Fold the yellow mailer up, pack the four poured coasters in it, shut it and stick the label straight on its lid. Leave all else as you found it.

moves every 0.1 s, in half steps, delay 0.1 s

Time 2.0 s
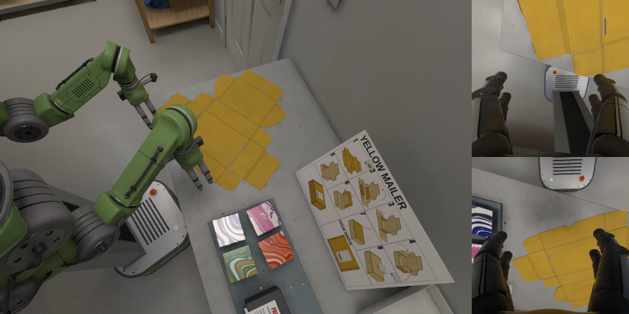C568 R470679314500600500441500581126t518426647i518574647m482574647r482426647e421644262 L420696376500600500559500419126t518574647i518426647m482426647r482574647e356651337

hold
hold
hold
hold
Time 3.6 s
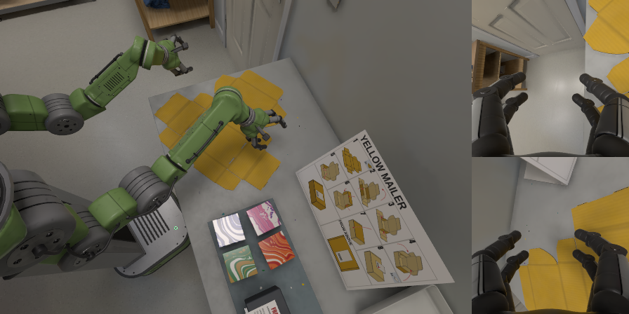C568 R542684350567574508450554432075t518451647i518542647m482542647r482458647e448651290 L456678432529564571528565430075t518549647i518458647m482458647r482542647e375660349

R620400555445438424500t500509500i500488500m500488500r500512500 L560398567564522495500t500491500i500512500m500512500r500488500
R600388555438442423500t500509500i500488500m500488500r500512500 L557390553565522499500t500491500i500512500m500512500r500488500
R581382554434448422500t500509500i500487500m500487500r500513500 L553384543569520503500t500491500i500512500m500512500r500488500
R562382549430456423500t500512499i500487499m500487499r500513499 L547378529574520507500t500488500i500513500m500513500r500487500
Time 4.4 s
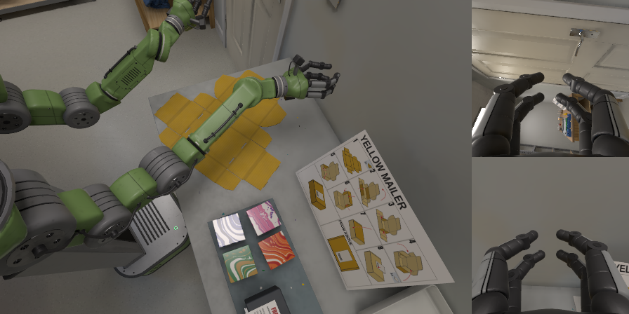C568 R573637373595499531528461413023t518478647i518516647m482517647r482483647e459645299 L481627446553484583505599516022t518522647i518483647m482483647r482517647e385661355

R487424568417472425500t500506498i500487496m500487496r500513496 L577416432580532533500t500490495i500519492m500519492r500481492
R474442573418472426500t500501500i500499500m500499500r500501500 L581442417578534537500t500496500i500500501m500500501r500500501
R464456574417472428500t500502499i500497499m500497499r500503499 L579464407577536541500t500498501i500495502m500495502r500505502
R456478574415472426500t500512496i500487494m500487494r500513494 L575494403573538546500t500500502
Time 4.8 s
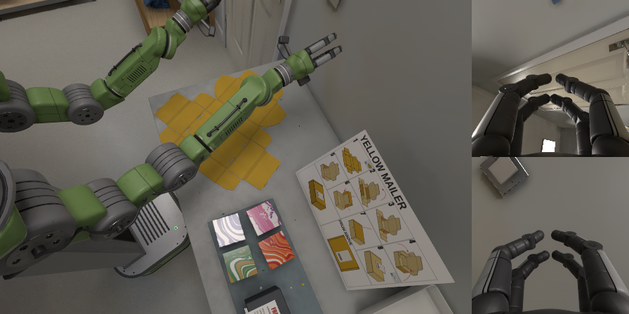C568 R569624389579478557505410457011t518484646i518511646m482511646r482489646e463645301 L499614429577463552491575566011t518516646i518489646m482489646r482511646e387657356

R452496570417472425500t500500501i500504501m500504501r500496501e514522503 L569522403570536548500t500496498i500507497m500507497r500493497e504444507
R449518562418472426500t500498502e521524504 L558556411567534554500t500487494i500521490m500521490r500479490
R447528555418472426500 L544580426565530560500t500500501i500501500m500501500r500499500
R451554542415472426500 L527606449563522567500i500490504m500491503r500509503
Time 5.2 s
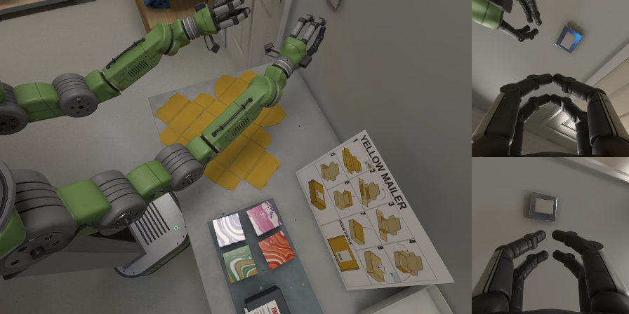C568 R558628404555484582457410511011t518486646i518513646m482513646r482487646e466649302 L512624410597480517490531595000t518510644i518497642m482494643r482506643e387648357

R457566528417472428500 L511616469562518568500m500492503e504460507
R465588510415470429500e515490496 L493626487556514571500r500505502e504462507
R476598493414470431500e514492497 L476626502551512571500e506478506
R485610472413470435500e516496498 L459628505544512570500
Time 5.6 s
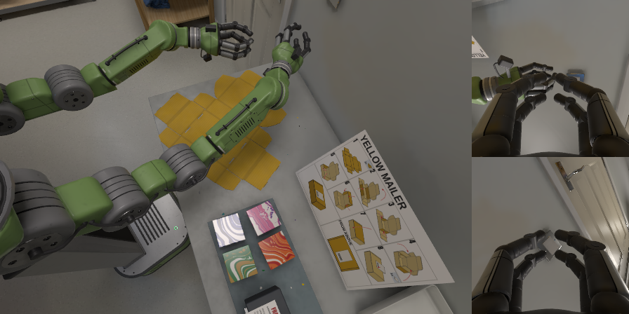C568 R551646407536515592416462539013t518486646i518515646m482515646r482485646e469648301 L512652406596525507497485599012t518514646i518486646m482486646r482514647e387642358

R492610456413468438500 L448618502534516569500e507492507
R495614436411462442500 L433612497525520569500e509494508
R495614419410456449500 L419602494519522569500e509494508
R487606401413446457500 L405590497517522566500e507496507
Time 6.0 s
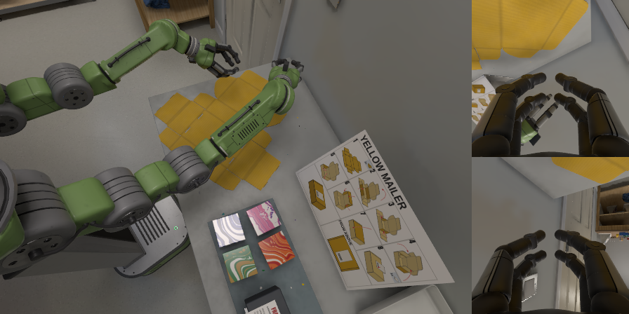C568 R549672395528557577404523517013t518486646i518515646m482515646r482485646e471647300 L497678406574567505522469593013t518514646i518486646m482486646r482514647e388641359

R480596386413438466500 L397580503517520566500e507498507
R480586369415432473500 L387568510515518568500
R481572356416428480500 L380554517514518566500e509498508
R482558346419428489500 L376538522515518565500
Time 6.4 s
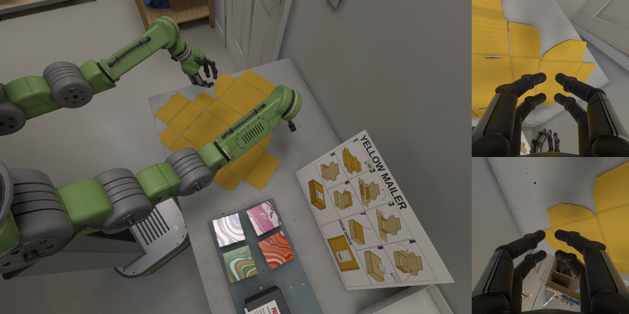C568 R545691367515590542419535453013t518486646i518515646m482515646r482485646e473646297 L473693408536593506547476585013t518514646i518486646m482486646r482514647e387641359

R486540350426434495500 L382526524514518561500
R493520404453458499500 L424512515509512539500
R497506463480484500500
hold
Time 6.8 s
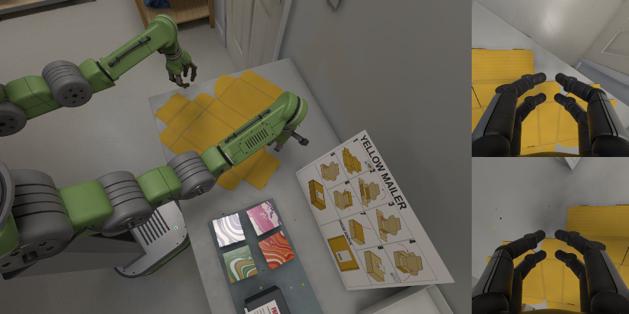C568 R544697345509599512440515421013t518486646i518515646m482515646r482485646e474646296 L455697412509599511560485579013t518514646i518486646m482486646r482514647e387640359

L501498499
hold
hold
R496496499 L497498497
R494496500
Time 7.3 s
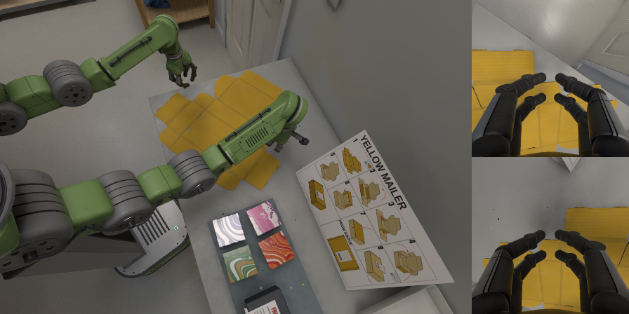C568 R544697345509599511440514421013t518486646i518515646m482515646r482485646e474646296 L456697412509599511560486579013t518514646i518486646m482486646r482514647e388640359

L497498497
hold
R499498499
hold
R499502499e504506501 L499504499e506504503
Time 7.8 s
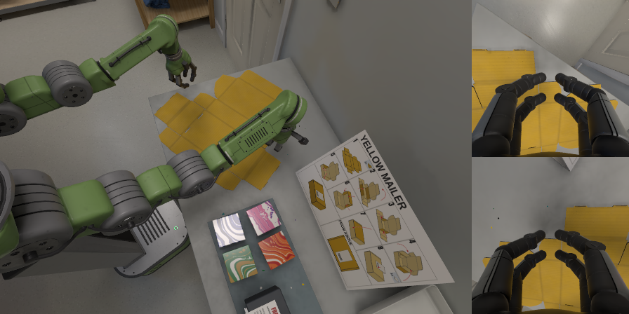C568 R543697345509599511440514421013t518486646i518515646m482515646r482485646e474646296 L456697412509599511560486579013t518514646i518486646m482486646r482514647e388640359

R499514499e504518501 L499516499e506518503
R497528497e504530501 L499528499e506532503
R499532499e503532503 L499530499e504534501
R499524499e503524503 L499524499e504522501
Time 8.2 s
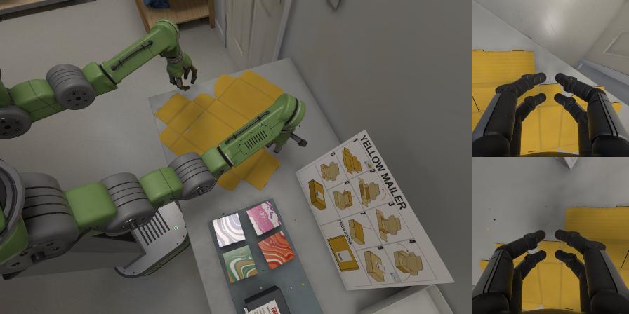C568 R543703345509599511440514421013t518486646i518515646m482515646r482485646e474651296 L456702412509599511560486579013t518514646i518486646m482486646r482514647e388645359

Le504508501
hold
hold
hold
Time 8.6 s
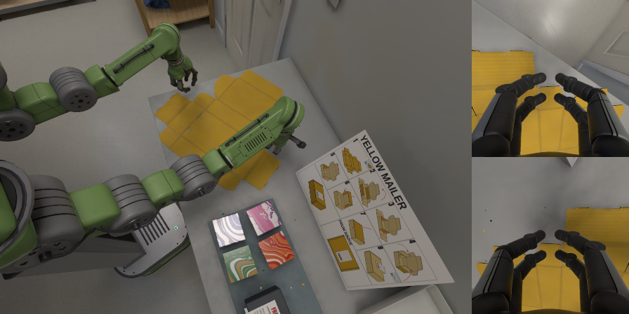C568 R543704345509599511440514421013t518486646i518515646m482515646r482485646e474653296 L456704412509599511560486579013t518514646i518486646m482486646r482514647e388646359

hold
R500546503t500504500i500496500m500496500r500504500 L499546501t500496500i500504500m500504500r500495500
R503586506t500505500i500495500m500495500r500505500 L500586503500498503500t500495500
R501574501t500505500i500495500m500495500r500505500 L500574503t500495500i500505500m500505500r500494500
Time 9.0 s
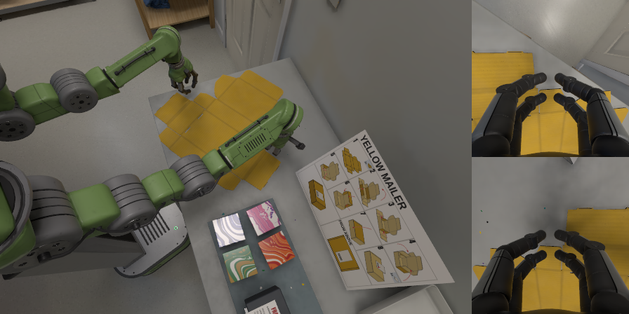C568 R544713346508599511440514421007t518489647i518512647m482512647r482488647e474654296 L456713412508599511560487579007t518511647i518488647m482488646r482511647e388649360

R501534501500500500500t500505500i500495500m500495500r500505500 L501534501t500495500i500505500m500505500r500494500
R496516499t500505500i500495500m500495500r500505500 L497516497t500495500i500505500m500505500r500494500
R496510499t500504500i500495500m500495500r500505500 L496512496t500496500i500505500m500505500
R496510499t500504498i500495498m500495498r500506498 L497510497t500493497i500510496m500510496r500489495
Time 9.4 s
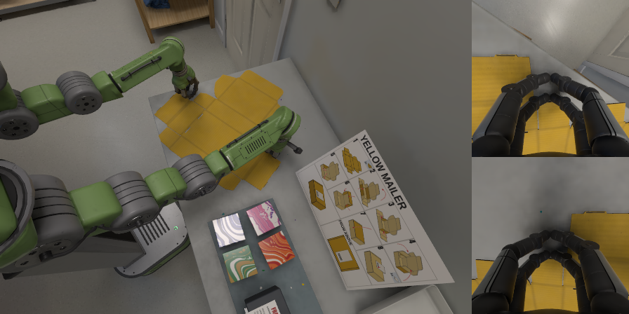C568 R544718346508599511440514421000t518493647i518506646m482506646r482493647e474654297 L456718412508599511560486579000t518507647i518494647m482494646r482507648e389651360

Rt500514493i500482491m500482491r500519490 Lt500482491i500524487m500523487r500474485
Rt500524486i500469480m500469480r500532479 Lt500473483i500536475m500535475r500461472
Rt500529481i500462472m500462472r500539471 Lt500471481i500538471m500538471r500459469
R497506497i500462472r500539471 L497508497m500538472
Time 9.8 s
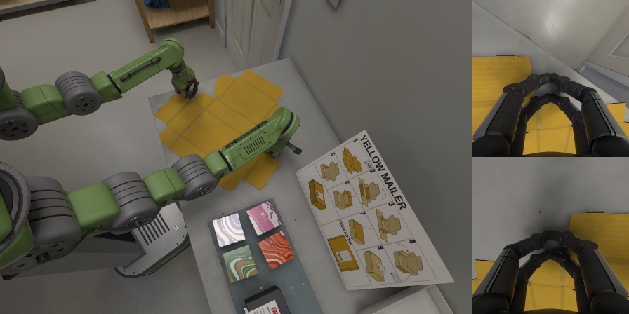C568 R544718346508599511440514421000t518496646i518505645m482504645r482495646e475654297 L456718413508599511560486579000t518504646i518495646m482495645r482505646e389651360

R490504487 L490504487
R480502478 L483502480500502500500
R466502467500508500500 L484502490500508500500
R453502463500516500500 L492502506499514501500
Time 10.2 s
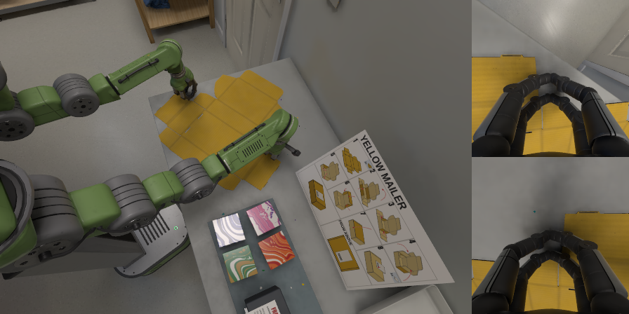C568 R541718343509599511438514423000t518495646i518504645m482504645r482495646e470659293 L454718411509599511561486578000t518504646i518495646m482496645r482505646e386652358

R446502461499518501500 L497502517499518501500
R446502464500520503500 L500502520500520500500
R447502465499520501500 L503502520500520500500
R447502465499520501500 L503502520500520500500
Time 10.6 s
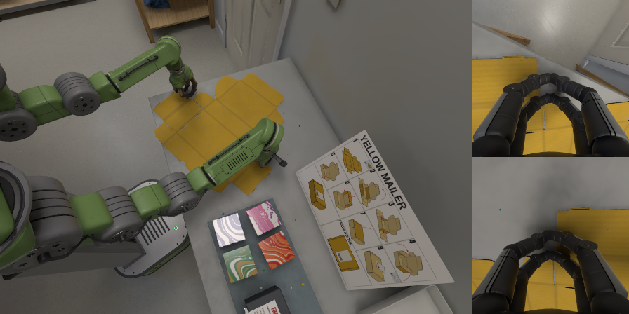C568 R530718335511599510428515432000t518496646i518505645m482504645r482495646e460667287 L455718414510599509572486569000t518504646i518495646m482496645r482505646e388652361

R447502468499520501500 L503502517500520500500
R446502470500520503500 L504502515500518500500
R444502471500520503500 L504502515500518500500
R443502470499518501500 L504502515501520499500
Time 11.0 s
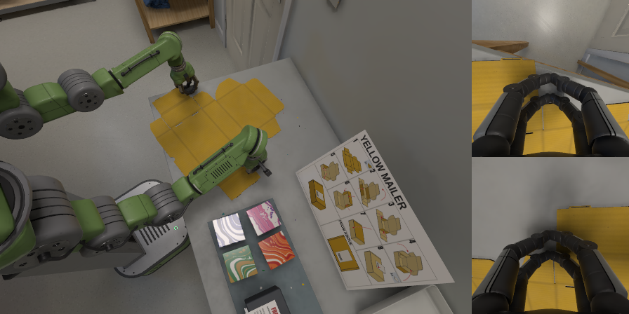C568 R519718328512599509419515443000t518495646i518504645m482504645r482495646e450672281 L456718418511599507580487558000t518504646i518495645m482496645r482505646e390652364

R443502473499518501500 L504502513501520499500
R442502474499520501500 L506502511500518500500
R442502474500520503500 L507502510500518500500
R443502475500518503500 L507502507500518500500
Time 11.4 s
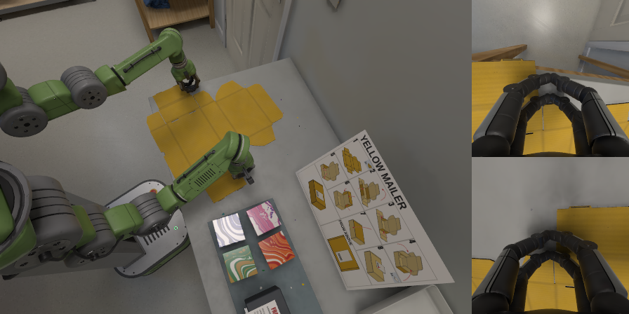C568 R508718323513599507412514455000t518495646i518505645m482504645r482495646e439675275 L457718421512599506588487546000t518504646i518495645m482496645r482505646e392651366

R442502477499518501500 L507502507500520500500
R446502478499518501500 L507502507500518500500
R469498486 L506498506501512499500
R493486496 L506486503
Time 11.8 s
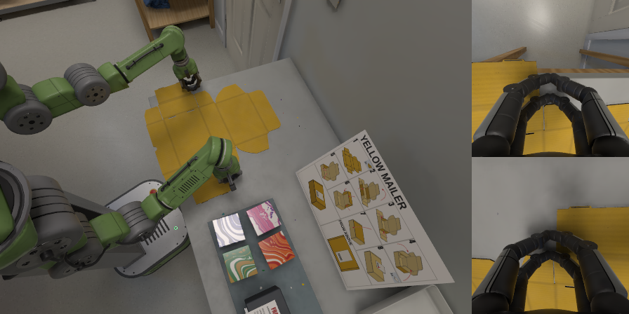C568 R498718319513599505407514465000t518496646i518505645m482504645r482495646e432676270 L459718422513599504593487535000t518504646i518495646m482496645r482505646e393651368

R504450501 L507448501
R504420501 L506418500
R501436499e516484512 L501436499
R499474496500500500500e509496506 L497474497
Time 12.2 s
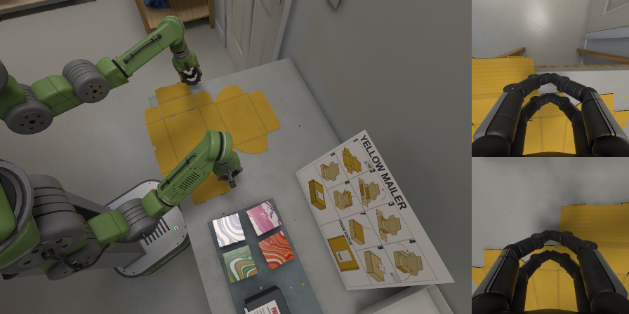C568 R499706319513599505407514465000t518496646i518505645m482504645r482495646e434673272 L460706422513599505593486534000t518504646i518495646m482496645r482505646e394647368

R499496499e503500503
Re501498501
hold
L500498500
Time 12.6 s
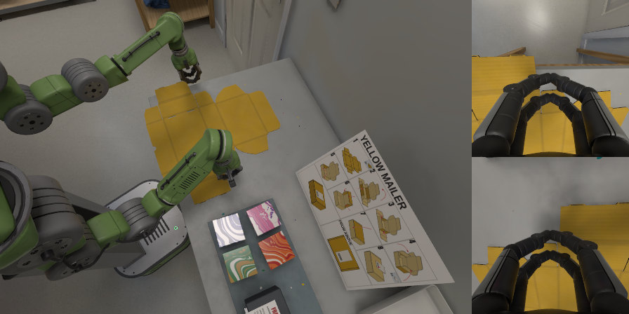C568 R499706319513599505407514465000t518496646i518505645m482504645r482495646e435673272 L460706422513599505593486535000t518504646i518495646m482496645r482505646e394647368

hold
R499500499
hold
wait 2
B500503497
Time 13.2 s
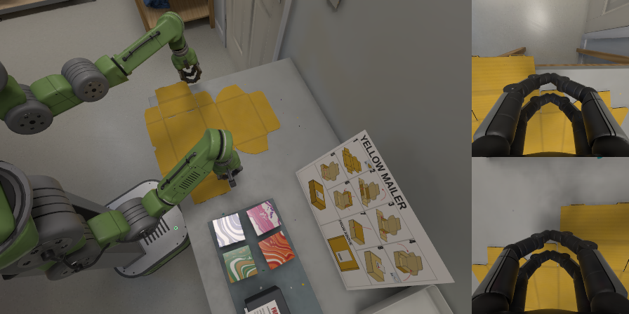C568 R499706319513599505407514465000t518496646i518505645m482504645r482495646e435673272 L460706422513599505593486535000t518504646i518495646m482496645r482505646e394647369

B499514487
B497528473
L493500504500500500500 B496541461
B496550453
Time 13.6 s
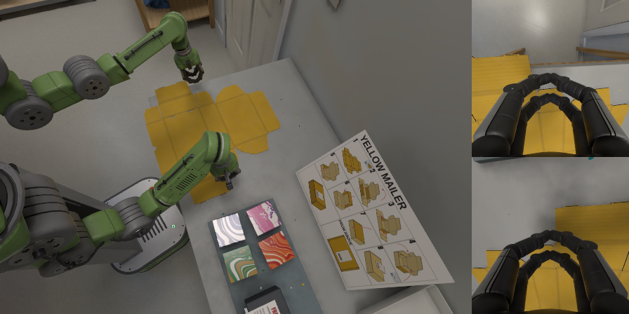C568 R495706317513599504405513472000t518496646i518505645m482504645r482495646e426673276 L463705423513599504595486528000t518504646i518495646m482496645r482505646e393647375

R493496504 B496555448
B496556447
B496551451
B497542459
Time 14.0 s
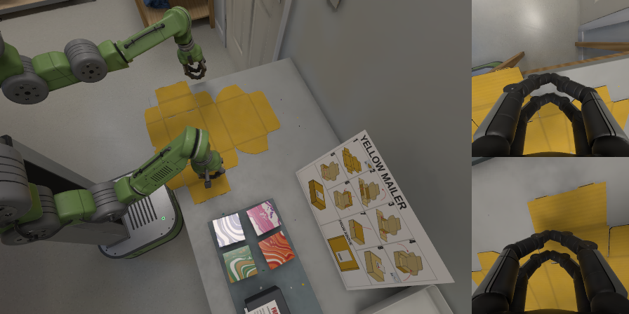C568 R482705319514599502402514486000t518496646i518505645m482504645r482495646e409673286 L467706428514599502598486513000t518504646i518495646m482496645r482505646e391647389

B498529471
B499515485
hold
hold
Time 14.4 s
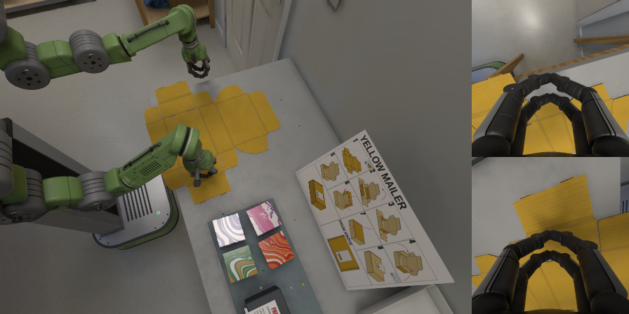C568 R479706319514599501401514492000t518496646i518505645m482504645r482495646e404673291 L469706429514599501599486508000t518504646i518495646m482496645r482505646e391647394

hold
hold
hold
hold
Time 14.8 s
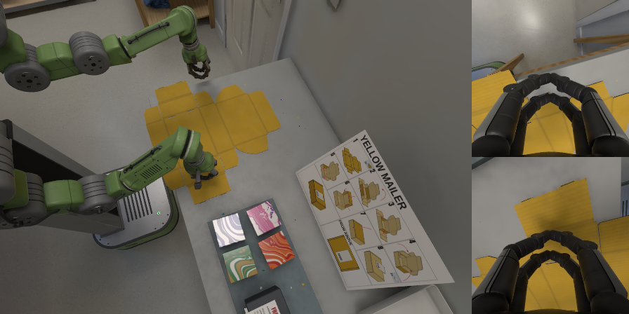C568 R479706318514599501401514492000t518496646i518505645m482504645r482495646e404673290 L470706428514599501599486508000t518504646i518495646m482496645r482505646e391647394

hold
hold
hold
R465498519501492493500t500526482i500465474m500465474r500537473 L494500452492494500500
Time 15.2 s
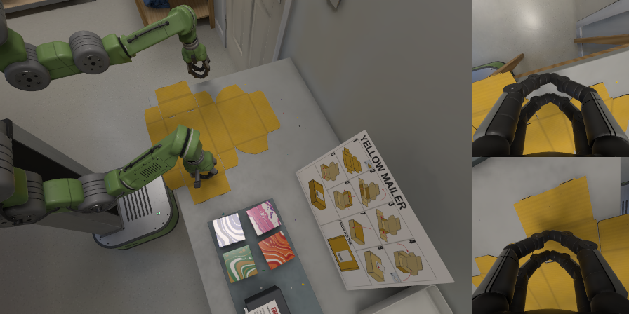C568 R479706318514599501401514492000t518496646i518505645m482504645r482495646e404673290 L469706428514599501599486508000t518504646i518495646m482496645r482505646e391647394

R429498542503482489500t500509493i500483489m500484489r500518488 L489502405482486502500
R412498551504478484500t500481501i500516501m500517501r500485500 L484502384477484503500
R413498549504480484500t500470502i500535502m500536502r500466501 L486500386477484503500
R415500551504480487500i500536503m500535503r500466502 L487502384476484505500
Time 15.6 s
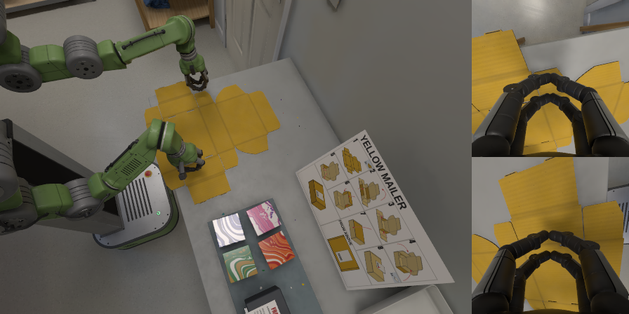C568 R463705328524597506405524479022t518479647i518517646m482518646r482482646e390676285 L467706407513599489597490520000t518504646i518495646m482496645r482505646e386646388

R417502551504480487500t500480500e473500479 L490504384476484505500e481510473
R417504545505480489500m500509499 L488506386476484505500
R411506534504484490500 L488510388477484503500
R405510514503490494500 L489528405480488503500
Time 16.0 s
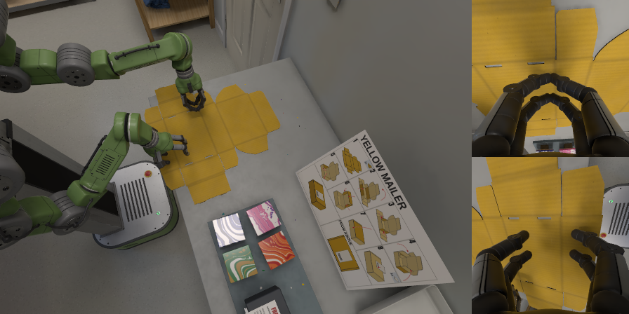C568 R445706338531594511412533467065t518459647i518540647m482540647r482460647e381677275 L465708382512596475594496533000t518504646i518495646m482496645r482505646e382648382

R408518497m500501500 L490548427484490502500
R441528495503498500500 L494542458490494502500
R477538503 L497520486
R494542509 L500508500
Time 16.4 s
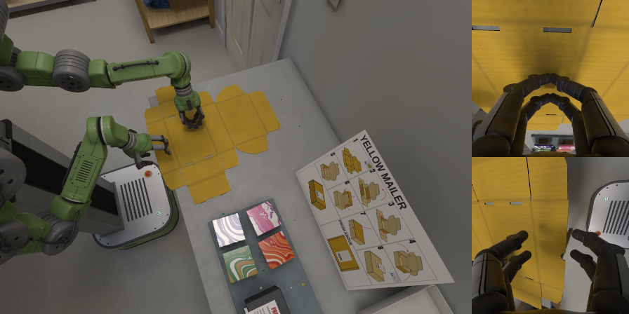C568 R433711337533594513413535465066t518459647i518541647m482541647r482460647e378676265 L464715372512594469593500537000t518504646i518495646m482496645r482505646e380651381

R497542511 L499508501499500499500
R504534510 L497508500
R514526511e500502506 L497510500t500473482e500520500
R526514514 L497512500
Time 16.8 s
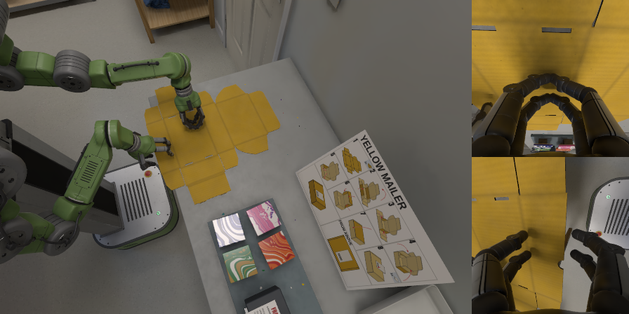C568 R434719340532594513413535465066t518459647i518541647m482541647r482460647e378677266 L464715372513594469593499537000t518504646i518495646m482496645r482505646e380653381

R533500515 L497514500
R527472512 L497516500
R517448508
R523434508
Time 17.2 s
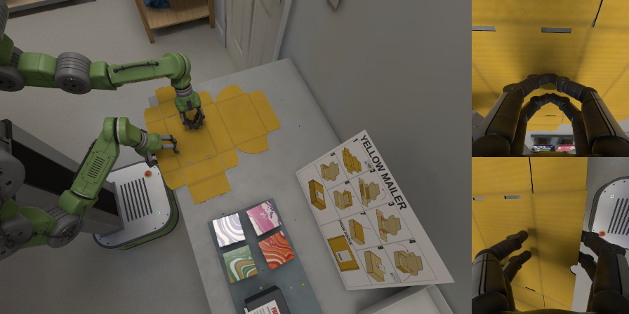C568 R439715342532594513413534465068t518459647i518543647m482543647r482460647e380677271 L464715372514594469593499538000t518504646i518495645m482496645r482505646e380653381

R534436514m500497500
R544444521i500496500m500495500 Li500538472
R556454526i500494500
R563470527m500493500
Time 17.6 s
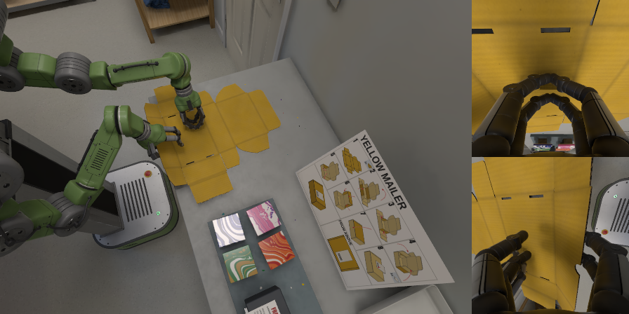C568 R447704345532594513413534465070t518459647i518545647m482546647r482459647e386676280 L465715372514594469593498537000t518504646i518495645m482496645r482505646e380653381

R567484529i500493499m500491500
R565502527i500492499
R558512526i500492499m500490500
R536510518m500490500
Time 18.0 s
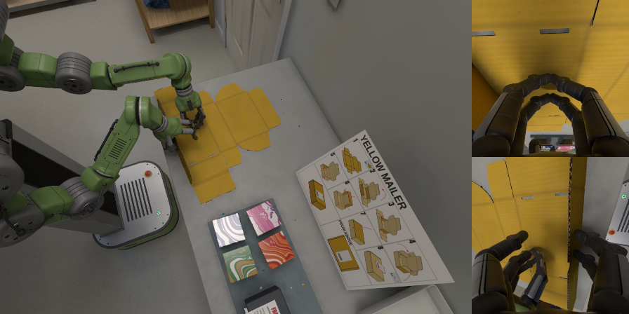C568 R460704350531594513413534465067t518459647i518542646m482544647r482459647e394676290 L465715372514594469593498537000t518504646i518495645m482496645r482505646e380654381

Ri500494500m500490499
R501500501m500490499
R496498499
R469498486
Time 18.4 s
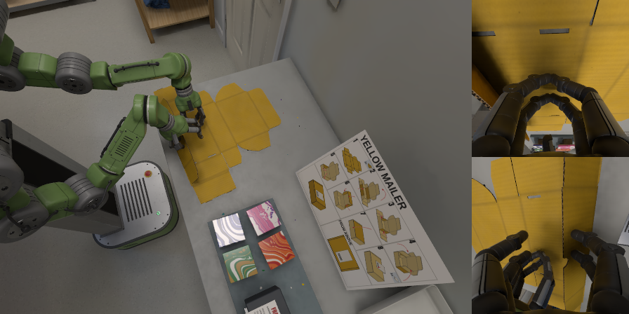C568 R461704351531594513413534465063t518459647i518538646m482540646r482459647e394676291 L465715372514594469593498537000t518504646i518495645m482496645r482505646e380654381

R437498476i500499500
R423508470i500502501
R427518471i500504501m500499500
R453516482i500504500m500501500
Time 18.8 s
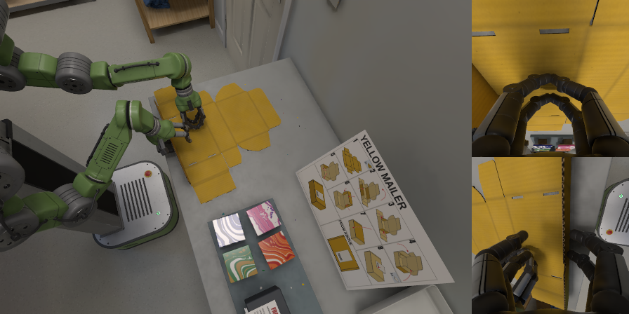C568 R448705346532594513413535465063t518459647i518539647m482534646r482459647e385676280 L465715372514594469593498537000t518504646i518495645m482496645r482505646e380654381

R482506493499500501500m500505501
Rm500506501
hold
hold
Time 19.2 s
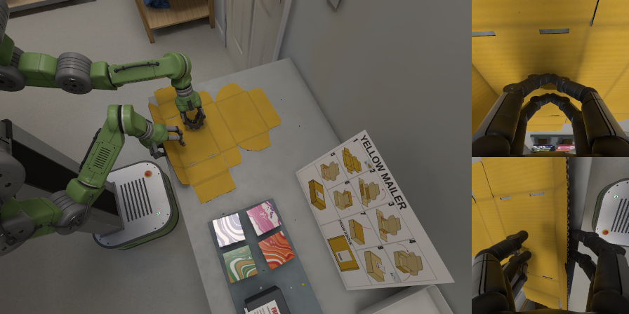C568 R446706345532594513413534465066t518459647i518541647m482540647r482459647e384676279 L465715372514594469593499537000t518504646i518495645m482496645r482505646e380654381

R494506497t500506500i500494500m500493500r500506500 Lt501478485i500533477m500532477r500466475
R489512497499500501500t500511500i500489500m500488500r500511500 Lt501500496i500508493m500508493r500491492
R487516496499500504500t500512500i500488500m500488500r500512500 Lt501527501i500476501m500476501r500524500
R486518495t500513500i500488500m500487500r500512500 Lt501533502i500463502m500464502r500536501
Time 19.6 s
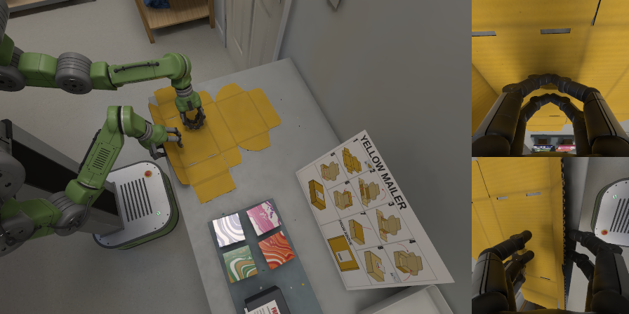C568 R444708344530594512412533465047t518469647i518532647m482530647r482468647e384676277 L464716372513594469593499537000t518508643i518494643m482492644r482508644e380654381

R486518495500500503500t500513500i500488500m500487500r500512500 Lt501535504i500463504r500533502
R489516495497500503500t500513500i500488500m500488500r500513500 L496506501t501531501i500467502
Rt500506500i500490500m500494500r500506500 L496472504497494503500t500523500i500472501
R497502500t500504500i500495500m500496500r500506500 L499434516493486504500t500510499i500476500
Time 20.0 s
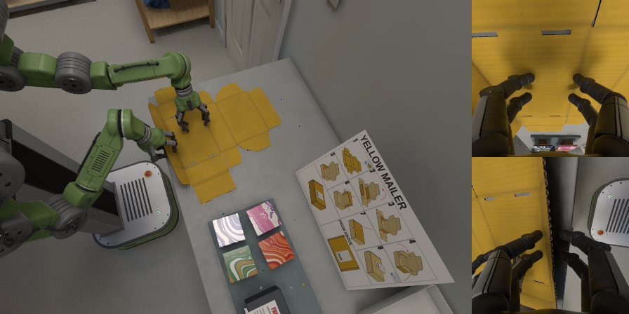C568 R442712343529595511412531465018t518484647i518518647m482517647r482482647e383676276 L464714373513594469592500539076t519549646i518457646m482460647r482540647e380653381

Rt500503499i500497499m500496499r500504499 L506426542486466506500t500495501i500495500e506480517
Rt500508497i500492497m500489496r500510496 L508450566479446510500t500490501i500507501e510488527
Rt500500499i500498500m500499500r500501500e500498500 L511472578475436515500i500510501e512500531
Rt500498501 L513480579475434515500t500496500i500508501e512498531
